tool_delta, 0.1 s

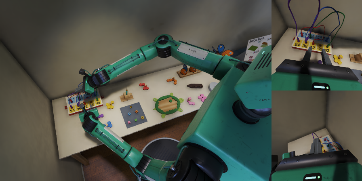R -300 842 514, -79 61 -8, -10 0 99, 0. L -255 970 461, -31 59 74, 92 0 39, 35. Base. Camera 1108, 5 85 53, 100 -6 0

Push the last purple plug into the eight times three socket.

R494503497500500500500 L501515498502500499500 B500500500
